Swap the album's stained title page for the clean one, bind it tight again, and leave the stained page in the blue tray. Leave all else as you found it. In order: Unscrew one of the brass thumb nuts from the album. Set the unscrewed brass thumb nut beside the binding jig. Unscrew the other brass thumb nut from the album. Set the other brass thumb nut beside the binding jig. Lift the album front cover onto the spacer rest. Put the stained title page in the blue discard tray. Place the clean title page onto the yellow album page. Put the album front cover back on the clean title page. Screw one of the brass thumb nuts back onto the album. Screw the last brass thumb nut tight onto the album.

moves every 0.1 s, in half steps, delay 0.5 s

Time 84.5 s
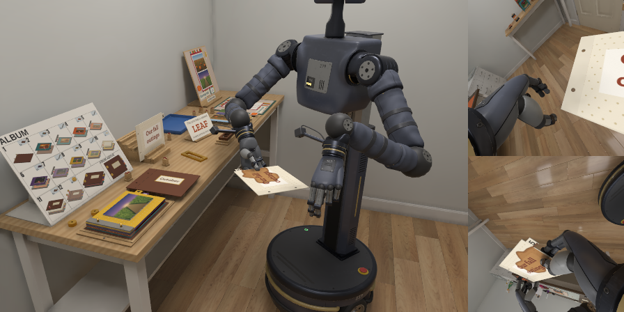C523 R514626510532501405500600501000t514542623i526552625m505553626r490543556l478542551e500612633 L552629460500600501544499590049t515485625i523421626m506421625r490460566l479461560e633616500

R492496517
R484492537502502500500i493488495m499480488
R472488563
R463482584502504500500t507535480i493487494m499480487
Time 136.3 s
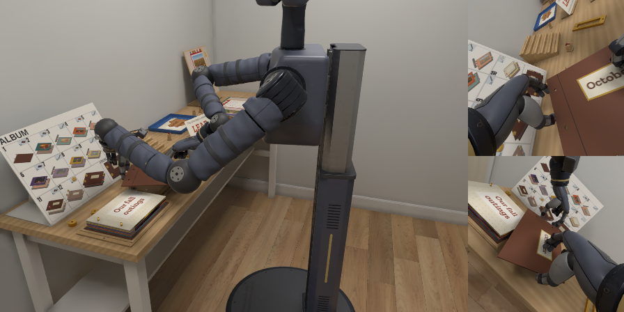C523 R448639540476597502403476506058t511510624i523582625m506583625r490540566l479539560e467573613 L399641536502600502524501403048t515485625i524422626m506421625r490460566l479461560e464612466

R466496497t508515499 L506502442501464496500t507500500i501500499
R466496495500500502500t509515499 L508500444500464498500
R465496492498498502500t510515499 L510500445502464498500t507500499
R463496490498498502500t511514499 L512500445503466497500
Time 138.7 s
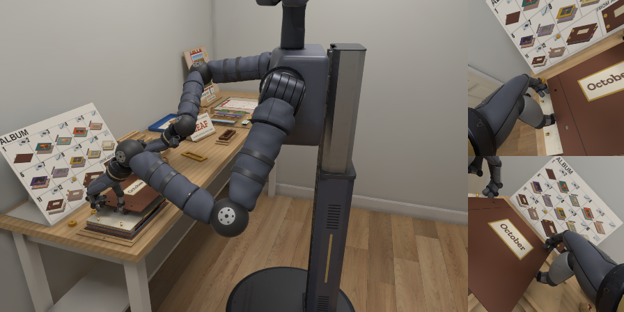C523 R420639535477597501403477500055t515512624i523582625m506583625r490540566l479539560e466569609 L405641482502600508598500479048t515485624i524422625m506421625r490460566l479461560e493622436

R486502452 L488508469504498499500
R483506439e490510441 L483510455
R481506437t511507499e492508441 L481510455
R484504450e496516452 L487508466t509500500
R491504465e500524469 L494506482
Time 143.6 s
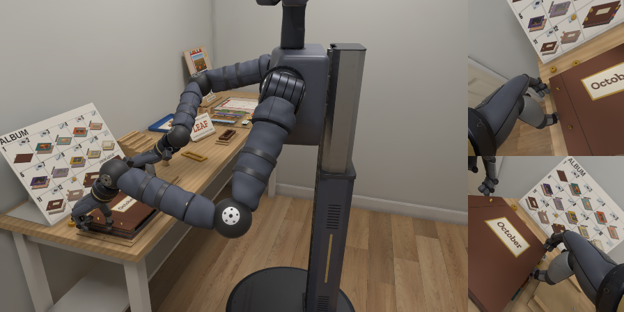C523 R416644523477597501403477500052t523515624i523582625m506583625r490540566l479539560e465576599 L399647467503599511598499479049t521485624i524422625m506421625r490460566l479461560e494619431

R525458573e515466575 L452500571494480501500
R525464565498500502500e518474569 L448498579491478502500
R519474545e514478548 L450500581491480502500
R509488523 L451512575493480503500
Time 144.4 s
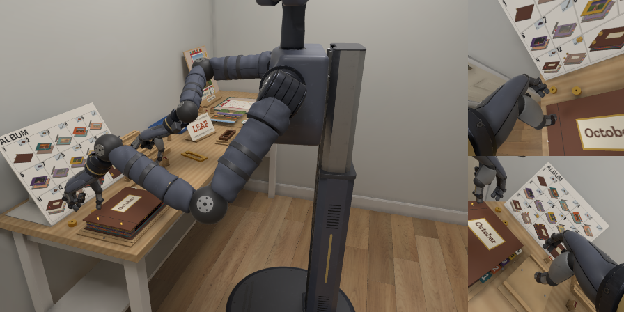C523 R422627540476597500403476501057t515511624i523582625m506583625r490540566l479539560e468565618 L386640486502600504600499497048t515485624i523422625m506421625r490460566l479461560e477618449

L498506508
L500502502
hold
hold
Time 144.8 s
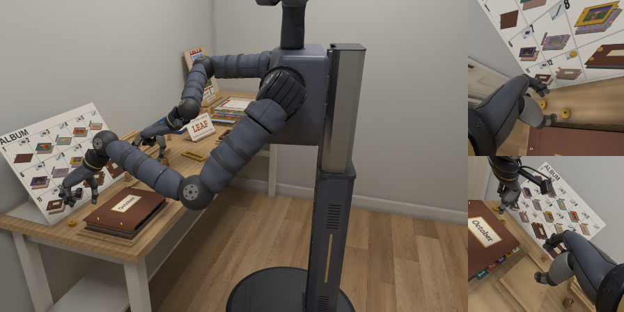C523 R422627541476597500403476501057t515511624i523582625m506583625r490540566l479539560e468565619 L378645497501600501600499507048t515485624i523422625m506421625r490460566l479461560e471617461

hold
hold
R500498500 L514500503500498500500
L527500508
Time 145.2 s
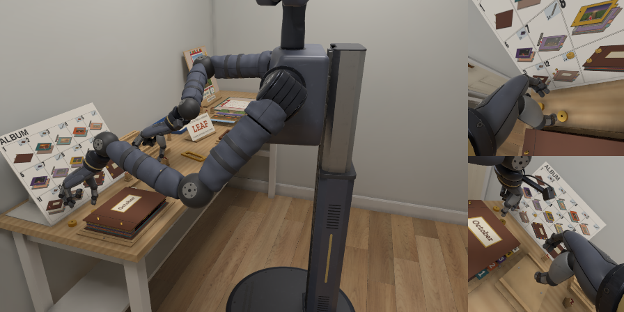C523 R423627541476597500403476501057t515511624i523582625m506583625r490540566l479539560e468565619 L378646498500600500600500508048t515485624i523422625m506421625r490460566l479461560e471618462

L531500509
L529498506
L520500504
L507500504
hold
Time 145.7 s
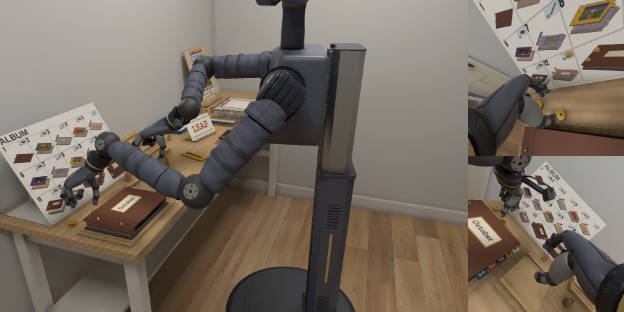C523 R422627541476597500403476501057t515511624i523582625m506583625r490540566l479539560e468565619 L381646499500600500600500509048t515485624i523422625m506421625r490460566l479461560e473619461

L502500500
hold
hold
hold
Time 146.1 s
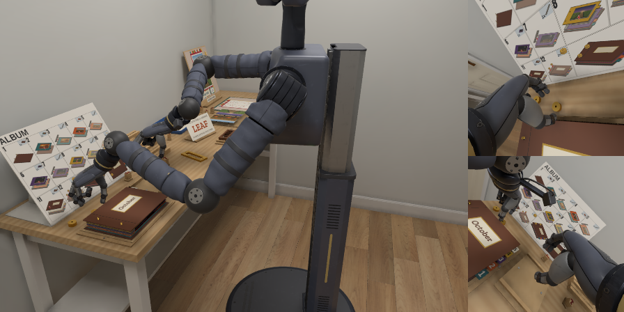C523 R423627541476597500403476501057t515511624i523582625m506583625r490540566l479539560e468565619 L385646500500600500600500509048t515484624i523422625m506421625r490460566l479461560e475621460

L502514500t499496500i500504500m500505500
L502528500
L502536500t499496500i500504500m500505500
L500532500t499497500i500504500m500505500
L502528498t499498500i500504500m500505500
L503526497t499498501i500504501m500505500
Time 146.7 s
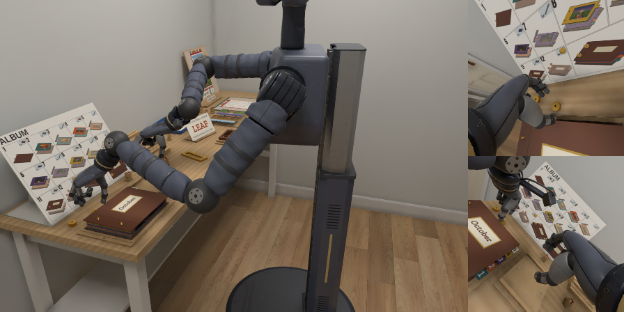C523 R422627541476597500403476501057t515511624i523582625m506583625r490540566l479539560e468565619 L385646500500600500600500509047t515484624i523422625m506422625r490460566l479461560e475621460

L502514498t499498501i500504501m500505500
Lt499503501i500504500m500505500
Li500507500m500505500
Li500507500m500505500
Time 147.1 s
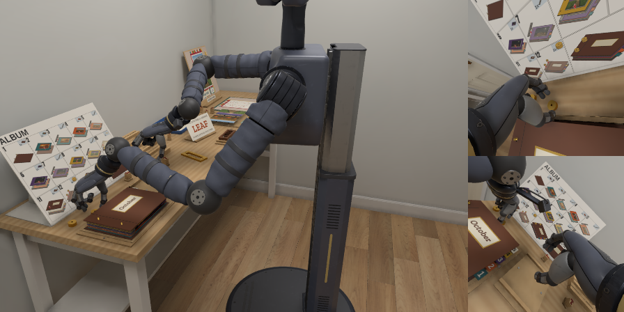C523 R423626541476597500403476501057t515511624i523582625m506583625r490540566l479539560e468565619 L385652500500600500600500509032t516475624i523427625m506428625r490460566l479461560e477622461

Li500506500m501500500
Lt499499500i500502499m500501499
Lt499493498i500503498m500503498r500499499l500500499
Lt500488497i499505498m500506498r500500497l501500497
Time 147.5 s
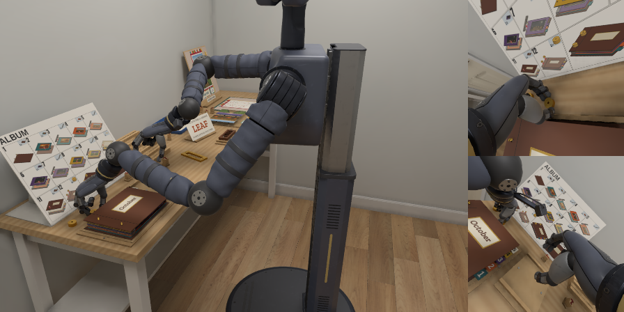C523 R423627541476597500403476501057t515511624i523582625m506583625r490540566l479539560e468565619 L385655500500600500600500509022t517470624i523432626m506434626r490460566l479461560e477623461

L502494498t500487497i499507498m500507498
L502482498t500490497m500506498r500500497l501499497
L506466493500496500500t500493498i499506498m500505498r500500497l501500497
L513452486500488500500i499505499
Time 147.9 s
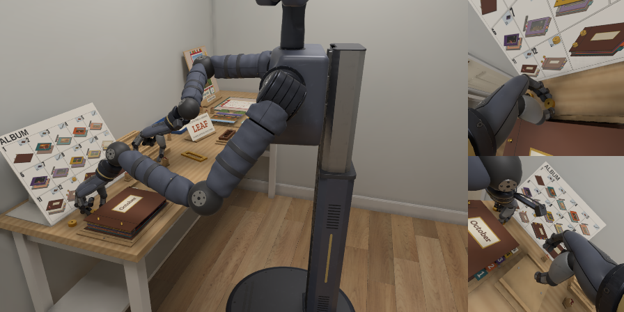C523 R422627541476597500403476501057t515511624i523582625m506583625r490540566l479539560e468565619 L385655500500600500600500509020t516471624i524436626m506436625r490460566l479461560e477623461

L524442476500478500500r500500497l500500498
L531440468500472500500l500500498
L537462461500468500500t501490497r499500497l500500498
L540486456500464500500t501489497i499506498m500505498r499499498l500499498
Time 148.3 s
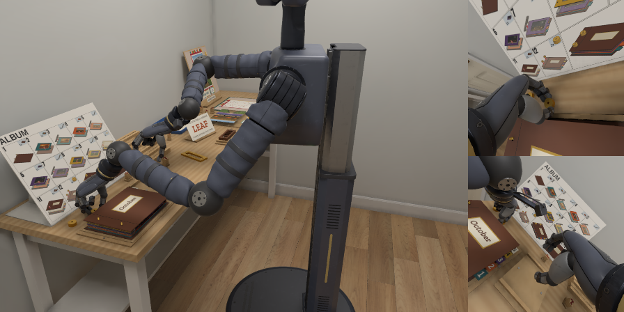C523 R422627541476597500403476501057t515511624i523582625m506583625r490540566l479539560e468565619 L386653500500600500600500509018t516469624i524437625m506437625r491460563l479460556e477623460

L542498456500462500500t502487496i499507498m499506498
L544498456500462500500r500499499l500499499
L544500456498462498500r500499499l500499499
L542500456498462498500r500499499e519508490
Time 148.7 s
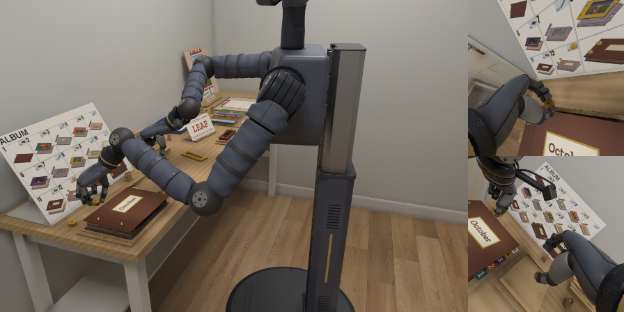C523 R423627541476597500403476501057t515511624i523582625m506583625r490540566l479539560e468565619 L391641494500600500597500526018t516470624i524437625m506437625r491460559l479461554e479623459

L542500458500462500500
L542502456500462500500
L542500456498462498500r500499499
L542500458498464498500
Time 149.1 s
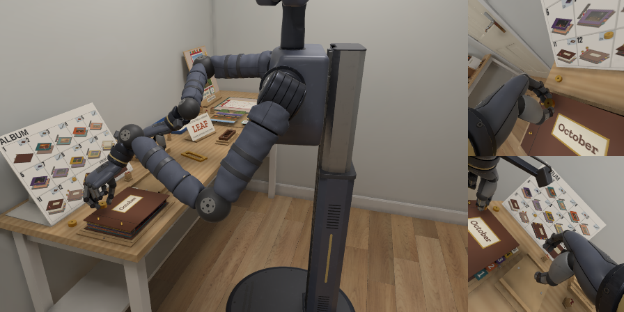C523 R422627541476597500403476501057t515511624i523582625m506583625r490540566l479539560e468565619 L401640484499600501585500552017t516469624i524437625m506437625r490459557l479459552e484627457

L531500468500472500500e520516519
L521500478500482500500t501490497i499506498m500505498r500499499e520520539
L513500488498490498500t501492498i499505498m501504498e512514531
L505500495
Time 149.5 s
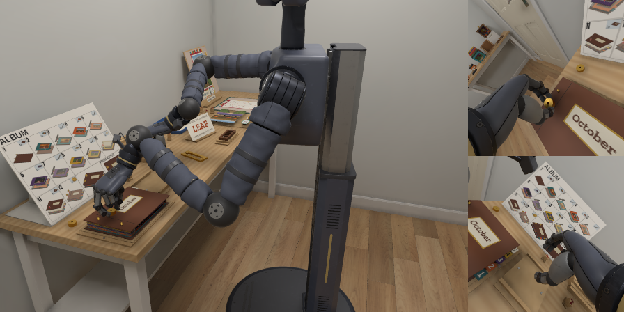C523 R422627541476597500403476501057t515511624i523582625m506583625r490540566l479539560e468565619 L410640474499600501567500574017t516469624i524437625m506437625r490459557l478459551e489629455

L502500498500498500500i499505499m500504499
hold
hold
hold
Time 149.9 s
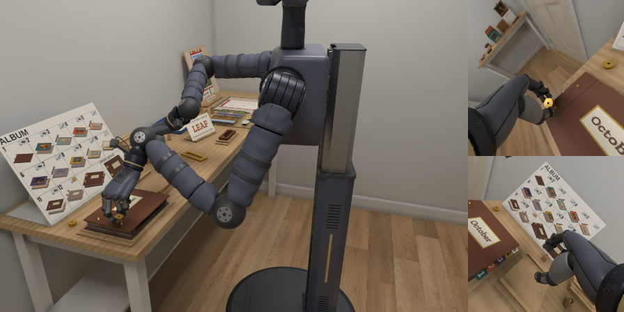C523 R423627541476597500403476501057t515511624i523582625m506583625r490540566l479539560e468565619 L416640468500600501552500586017t516469624i524437625m506437625r490457556l478459551e493632460

hold
L496506509
L494510517
L497512514
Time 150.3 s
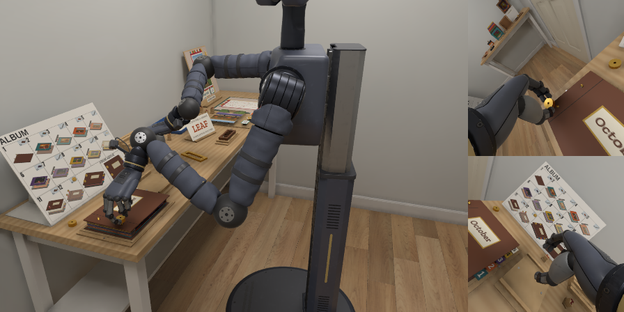C523 R422627541476597500403476501057t515511624i523582625m506583625r490540566l479539560e468565619 L417640467500600500550500586018t516470624i524437626m506437625r490457556l478459551e493632461

L499510504
L500510500
L500510500
L500508500
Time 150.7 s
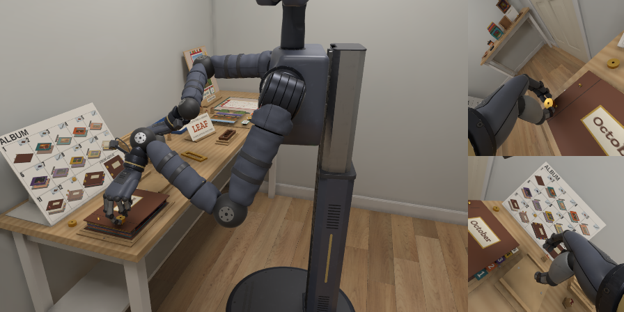C523 R423627541476597500403476501057t515511624i523582625m506583625r490540566l479539560e468565619 L416641469500600500551500586018t516470624i524437626m506437625r490457556l478459551e493632462

L500508500
hold
hold
Lt501489497i499506498m500504498
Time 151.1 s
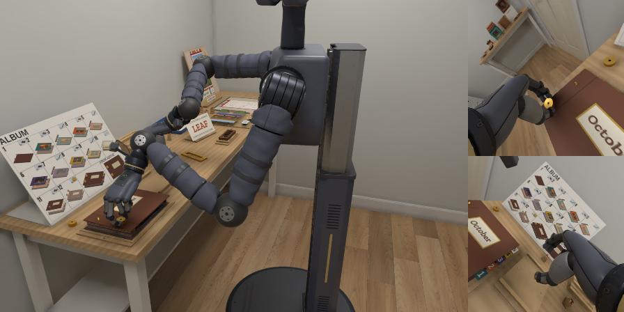C523 R423627541476597500403476501057t515511624i523582625m506583625r490540566l479539560e468565619 L416644470500600500551500586018t516470624i524437626m506437625r490457556l478459551e494633462

Lt501487497m500505498
Lt501490497i499505498m500504498
L499502496t500497499i500502500m500501500
L496502491t500501500i500499500m500499500
L494502489t500502500i500497500m500497500
